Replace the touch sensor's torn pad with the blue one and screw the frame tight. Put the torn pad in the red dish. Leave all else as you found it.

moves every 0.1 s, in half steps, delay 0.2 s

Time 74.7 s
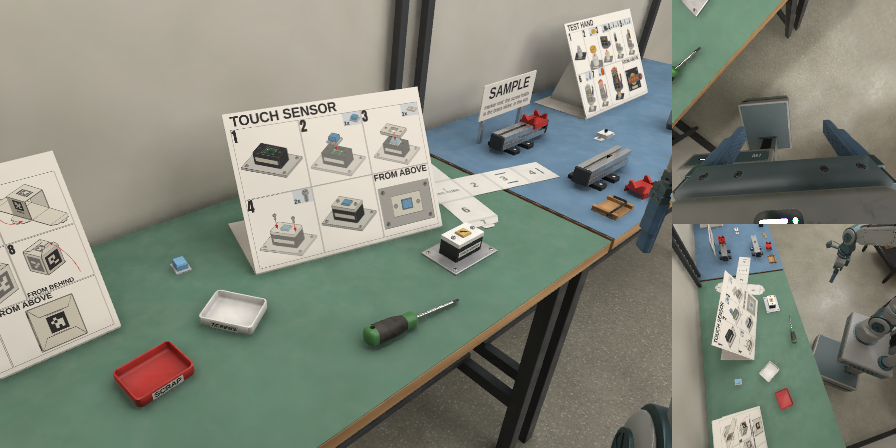C532 R616597400501600500600499505110e577503328

hold
B501500503
B502500511
B505500523
B508500535
R498500501 B510500546
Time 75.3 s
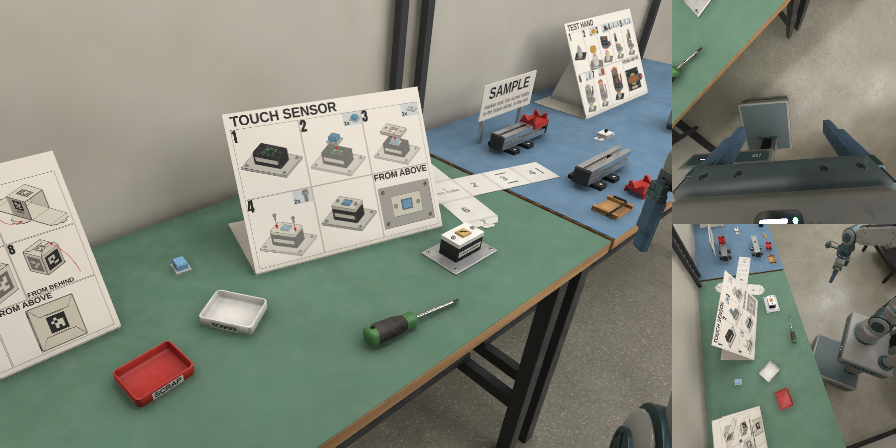C532 R614597401500600500600500507110e577503328

B512501555
B514501564
R498500501 B516501571
B517501577
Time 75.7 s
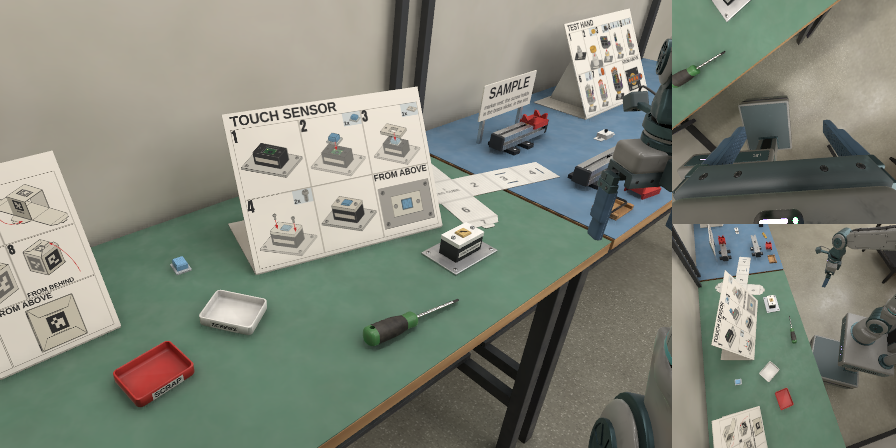C532 R600597410500600500598500520110e573503332

B518501582
B518502584
B519502585
B519502585
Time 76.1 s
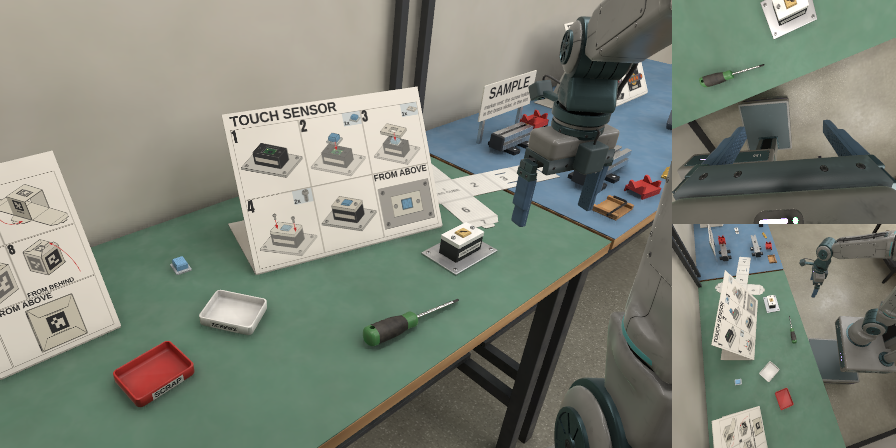C532 R574597420500600500591500541110e565503339

B519502582
B517502579
B516501573
B515501565
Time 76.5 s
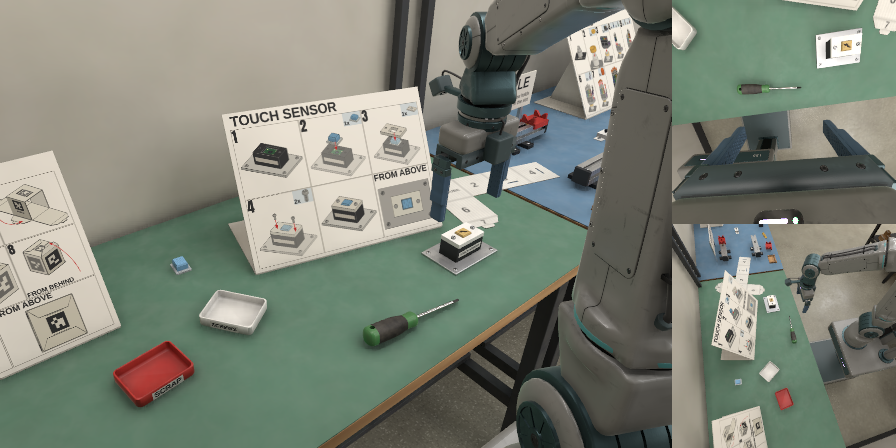C532 R544597425500600500579499561110e555503344

B513501557
B511501549
B508501539
B506501528
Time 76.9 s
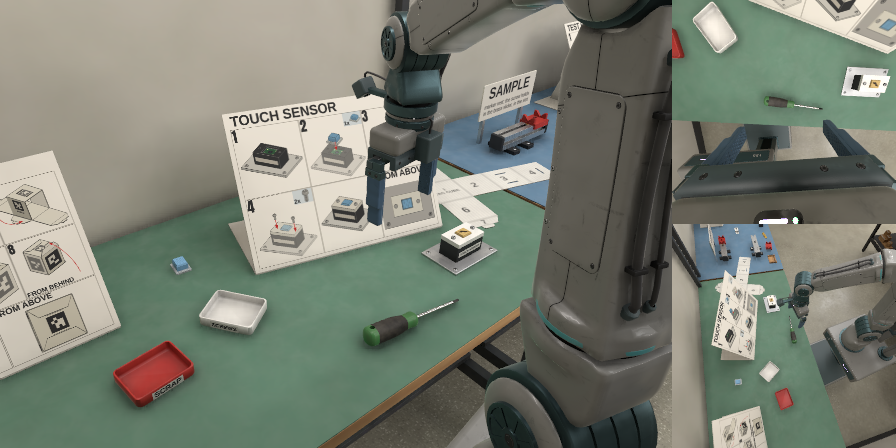C532 R521597424500600500567499575110e546503346

B503501516
R503500501
hold
hold
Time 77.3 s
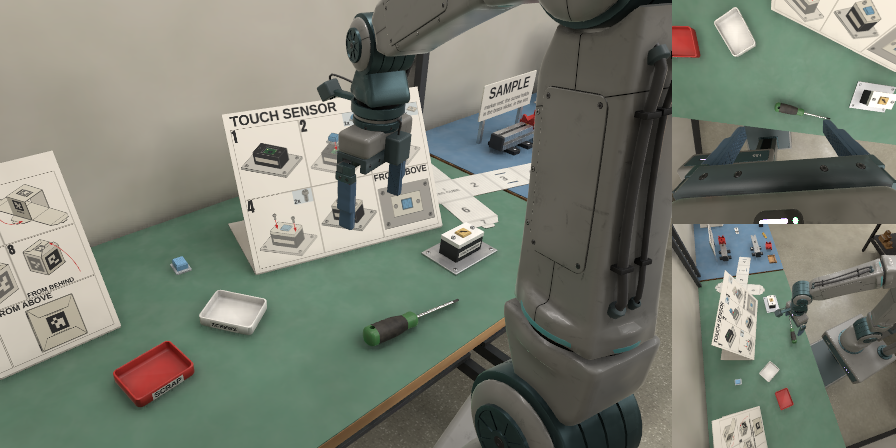C532 R512597422500600501561499579110e542503346

R500500500
hold
hold
R503512498500488500460 B500500500
R506530494500474500500
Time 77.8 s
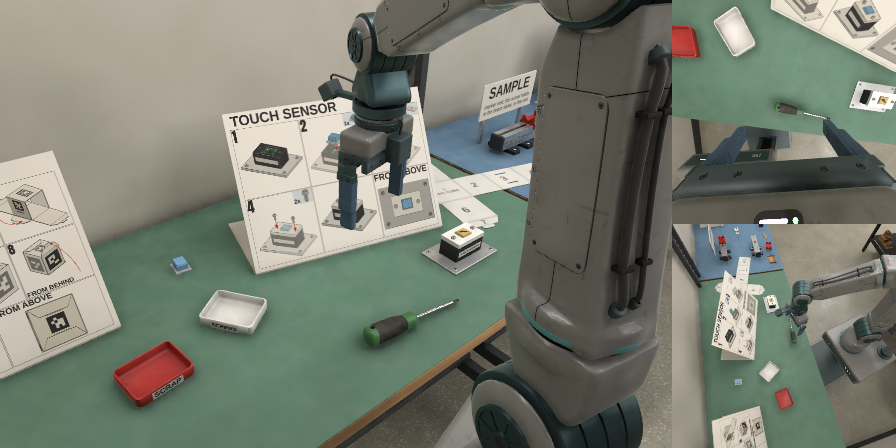C532 R513597422500600501561499579110e542503346

R511556491500454500500
R513576487500434500500
R517590485500422500500
R517596482500416500500
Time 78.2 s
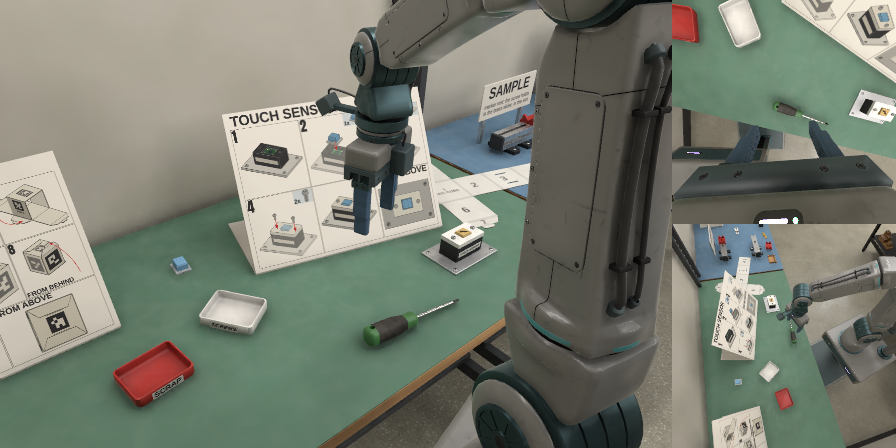C532 R514603421500600500547500589070e542503347

R518596484500416500500
R517592485500420500500
R513580487500430500500
R510566489500442500500
